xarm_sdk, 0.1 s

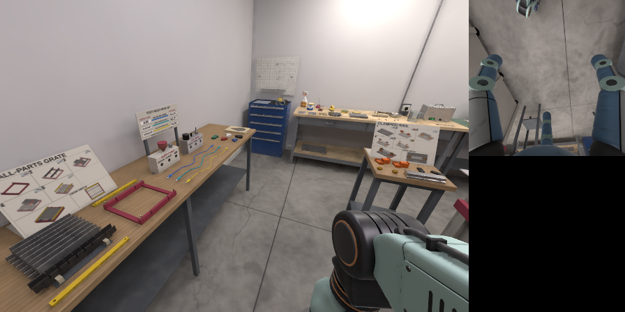R 223 357 1114, 0 0 -100, 0 100 0, 142, tips 0 -82 147, 71 41 147, -71 41 147. Base. Head 65 26. Camera 11 293 1550, 38 82 -44, 91 -42 0
arm.set_servo_cartesian([223.4, 357.4, 1114.2, 180.0, 0.1, 180.0])
arm.set_gripper_position(850)
arm.move_thumb(0.0, -81.8, 146.7)
arm.move_index(70.7, 40.8, 146.7)
arm.move_middle(-70.7, 40.8, 146.7)
base.move(0.0, 0.0, 0.0)
head.move(65.2, 26.0)

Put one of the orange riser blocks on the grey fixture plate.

arm.set_servo_cartesian([223.9, 357.8, 1113.8, 180.0, 0.0, 180.0])
base.move(25.9, 14.1, 0.0)
